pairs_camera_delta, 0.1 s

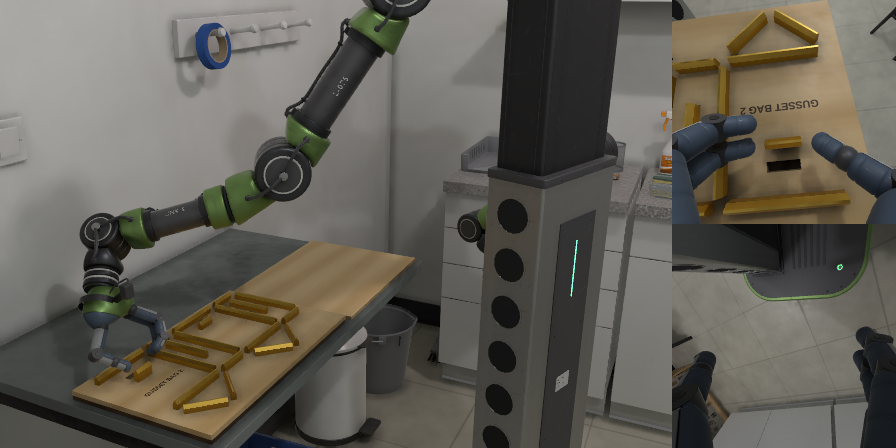R 435 218 1757, 20 97 11, -65 4 76, 126, tips 0 -75 146, 12 74 147, -12 74 147. L -334 238 1268, 56 83 -3, -59 37 -72, 46, tips 0 32 130, 12 -30 131, -12 -31 131. Base. Camera 1484, -1 -95 -32

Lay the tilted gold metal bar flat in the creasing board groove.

R: position x=+0 y=+0 z=+0 index index_x=+0 index_y=+0 index_z=+0 middle middle_x=+0 middle_y=+0 middle_z=+0 | L: position x=+0 y=-8 z=-3 rotation rx=+0.0 ry=+0.0 rz=-0.1 grip=+1 thumb thumb_x=+0 thumb_y=+0 thumb_z=+0 index index_x=+0 index_y=+0 index_z=+0 middle middle_x=+0 middle_y=+0 middle_z=+0 | base forward=+0 left=+0 turn_left=+0.0
